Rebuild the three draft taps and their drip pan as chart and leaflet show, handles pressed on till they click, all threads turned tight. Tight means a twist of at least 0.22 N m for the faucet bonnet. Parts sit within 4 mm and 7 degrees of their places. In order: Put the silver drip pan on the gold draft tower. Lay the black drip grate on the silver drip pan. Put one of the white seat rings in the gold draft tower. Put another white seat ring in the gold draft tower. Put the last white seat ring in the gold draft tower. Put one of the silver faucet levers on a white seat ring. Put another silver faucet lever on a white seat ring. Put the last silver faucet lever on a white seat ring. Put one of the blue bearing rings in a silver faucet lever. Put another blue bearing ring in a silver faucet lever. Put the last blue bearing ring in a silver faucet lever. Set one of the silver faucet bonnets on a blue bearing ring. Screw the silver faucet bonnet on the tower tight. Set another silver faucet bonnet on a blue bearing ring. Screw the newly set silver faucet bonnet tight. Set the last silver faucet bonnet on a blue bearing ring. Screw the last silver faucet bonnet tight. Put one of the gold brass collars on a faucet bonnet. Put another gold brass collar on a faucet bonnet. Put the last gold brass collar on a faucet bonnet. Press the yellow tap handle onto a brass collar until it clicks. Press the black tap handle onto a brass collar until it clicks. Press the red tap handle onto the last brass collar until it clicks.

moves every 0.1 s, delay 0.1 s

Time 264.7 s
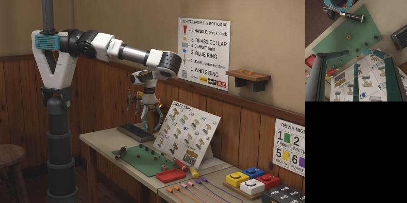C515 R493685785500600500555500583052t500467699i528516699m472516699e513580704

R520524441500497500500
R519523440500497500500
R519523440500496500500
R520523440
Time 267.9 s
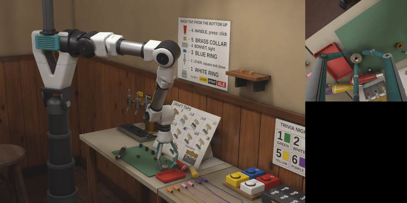C515 R512719734500600500547500588045t500472699i525514699m474515699e510566691

Rt500505500i496498500m503498500
Rt500505500i496498500m503498500
Rt500501500i496498500m503498501
Rt500499500i500500501m503498501
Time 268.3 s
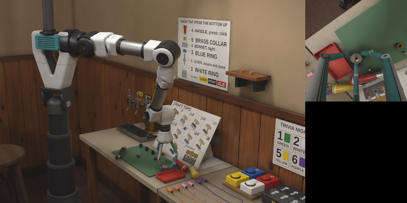C515 R511719734500600500547500588035t500478700i521512699m478512699e510566691

Rt500502499i498499499m501500499
Rt500508498i493496497m507497497
Ri492495497
Rt500506499m507496498
hold
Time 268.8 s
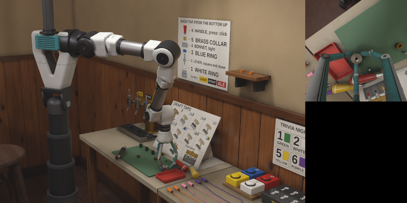C515 R512719734500600500547500588033t500479699i520512699m479513699e510566691

Rm506495499
Ri493496498
hold
hold
hold
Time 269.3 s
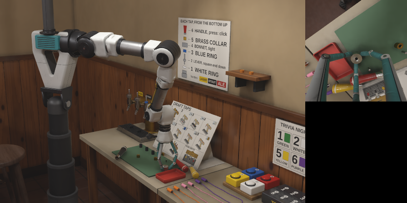C515 R512719734500600500547500588033t500479699i520512699m479512699e510566691

hold
hold
R499499499
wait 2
R497480505500497500500
R496462513500494500500
R493451529500489500500
R490452542500484500500t500506498i492496498m507496498
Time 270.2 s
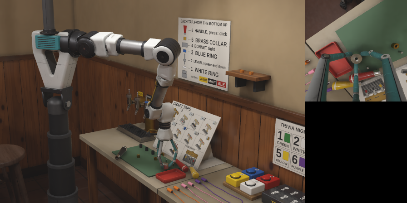C515 R511714736500600500545500589033t500479699i520512699m479512699e510562690

R488454552500480500500t500507498i491496498m509495497
R488456555500478500500t500508498i490495498m510495497
R488456556500478500500t500508498i490494497m510494497
R488457556500478500500
